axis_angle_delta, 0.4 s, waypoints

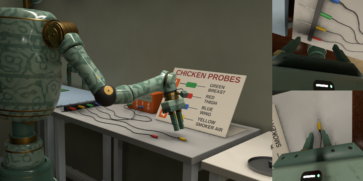R 349 -633 52, -2 -33 -94, -100 6 0, 28. L 405 79 152, 0 1 -100, 0 -100 -1, 110. Base. Camera -872 -1364 461, 77 61 -17, 62 -78 1

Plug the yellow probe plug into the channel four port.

right position: -1.3 -2.5 -0.3; rotation: -0.11 -0.08 -0.99 3.5
left position: 0.0 0.0 0.0
base: 0.0 0.0 0.0
